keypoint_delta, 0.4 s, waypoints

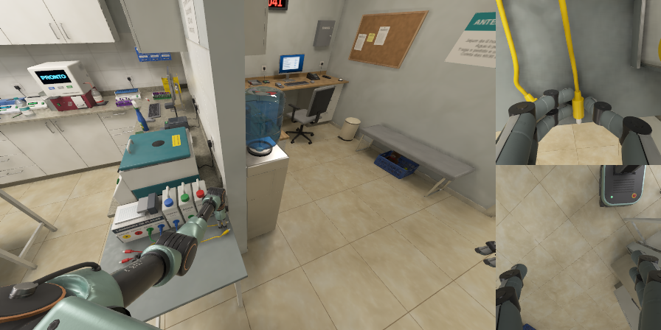R 559 354 119, 0 100 0, -97 0 26, 126, tips 0 -75 146, 12 74 147, -12 74 147. L -138 819 489, 2 100 1, -20 -1 98, 11, tips 0 15 145, 12 -13 146, -12 -14 146. Base. Head 15 40. Camera 1655, 0 64 77, 100 0 0

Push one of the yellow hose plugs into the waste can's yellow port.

R500500501500500501500501501 L500508497501500494499499502t500502501i500505501m500499500 B500500500
